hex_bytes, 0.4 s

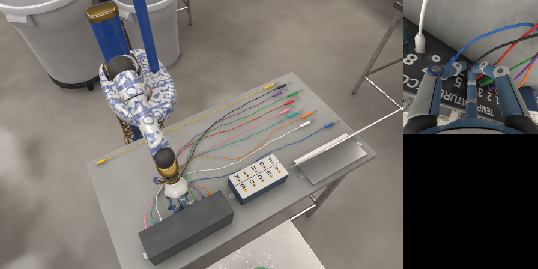R -110 1072 394, 19 92 -35, 83 4 56, 4, tips 0 -16 145, 7 5 142, -3 5 143. Base. Camera 2007, -3 83 56, 100 4 0

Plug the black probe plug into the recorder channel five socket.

78F7FA822800800800D57800800800800800800800800800800800800
